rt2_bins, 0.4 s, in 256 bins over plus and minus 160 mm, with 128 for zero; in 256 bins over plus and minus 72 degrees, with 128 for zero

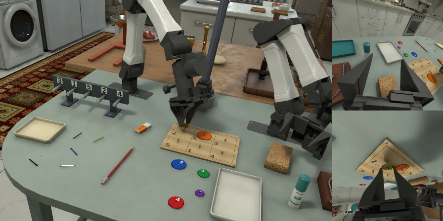R 229 12 40, 23 41 -88, -88 48 -1, 28. L 280 339 129, 89 -37 -26, -37 -93 4, 75. Camera 993 263 544, -80 -33 -50, -42 90 7

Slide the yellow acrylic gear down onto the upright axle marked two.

0 127 128 122 126 130 127 193 128 128 128 128 128 128 0
